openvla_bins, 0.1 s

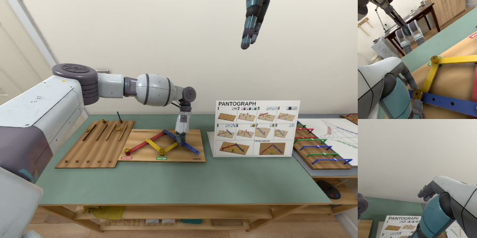R 208 -242 362, 0 77 63, 45 -57 69, 119, tips 21 -14 152, 30 130 154, 6 130 155. L 9 118 682, -2 78 63, 4 -63 78, 16, tips 24 -32 133, 26 -82 135, 9 -56 79. Base. Camera 570, 0 -77 -63

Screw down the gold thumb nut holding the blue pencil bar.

128 128 128 128 128 128 255 128 128 128 128 128 128 128 128 128 128 128 129 128 96 102 33 128 128 128 128 127 128 128 129 131 128 128 128
